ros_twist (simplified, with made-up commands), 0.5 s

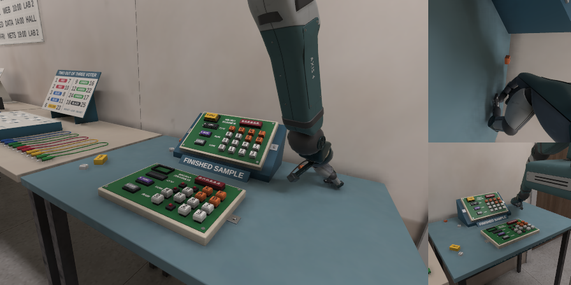R 732 -270 4, 31 -67 -67, 91 41 0, 6, tips 17 28 106, 19 56 108, 6 44 72. Base. Camera 63 -249 272, 82 50 -29, 53 -85 5

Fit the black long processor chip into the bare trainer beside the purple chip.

twist: {linear: {x: -0.008, y: 0.008, z: -0.009}, angular: {x: 1.17, y: 0.16, z: -0.97}}
gripper: {position: 0.006}
thumb: {thumb_x: 0.000, thumb_y: 0.000, thumb_z: 0.000}
index: {index_x: 0.000, index_y: 0.000, index_z: 0.000}
middle: {middle_x: 0.000, middle_y: 0.000, middle_z: 0.000}
cmd_vel: {linear: {x: 0.000, y: 0.000}, angular: {z: 0.000}}
